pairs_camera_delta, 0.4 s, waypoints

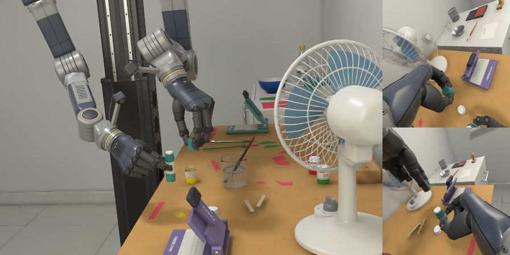R -57 90 1139, 90 41 15, 6 22 -97, 6, tips 16 34 123, 16 64 124, 6 45 63, -10 42 56, -22 42 51. L 3 30 1063, 7 97 23, -71 -11 70, 15, tips 15 -31 123, 24 -60 125, 6 -61 125, -10 -43 56, -22 -41 51. Camera 462, -8 -97 -22

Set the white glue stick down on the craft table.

R: position x=+26 y=+8 z=+55 rotation rx=-0.2 ry=-1.6 rz=-0.4 grip=-6 thumb thumb_x=+5 thumb_y=+37 thumb_z=-21 index index_x=+8 index_y=-40 index_z=-23 middle middle_x=+0 middle_y=-1 middle_z=+0 ring ring_x=+0 ring_y=-1 ring_z=+0 little little_x=+0 little_y=+0 little_z=+0 | L: position x=+65 y=+43 z=+3 rotation rx=-0.6 ry=-7.6 rz=-2.1 grip=-15 thumb thumb_x=+2 thumb_y=-26 thumb_z=-10 index index_x=-3 index_y=+13 index_z=-5 middle middle_x=+0 middle_y=+14 middle_z=-6 ring ring_x=+0 ring_y=+0 ring_z=+0 little little_x=+1 little_y=+1 little_z=+1
